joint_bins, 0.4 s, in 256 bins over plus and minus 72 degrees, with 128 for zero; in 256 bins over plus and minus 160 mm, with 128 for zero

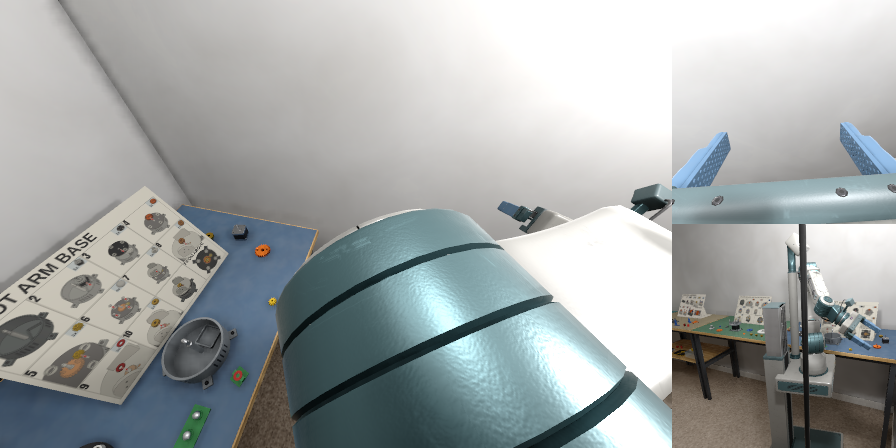R joints 71 -25 2 141 73 50 96, 324 -233 313, 85 -20 -50, -36 -90 -25, 110. Torso joints 484. Base. Head 2 48. Camera 3 153 644, 67 2 -74, 4 -100 0

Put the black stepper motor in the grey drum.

128 128 128 128 128 128 128 255 128 128 128 144 128 128
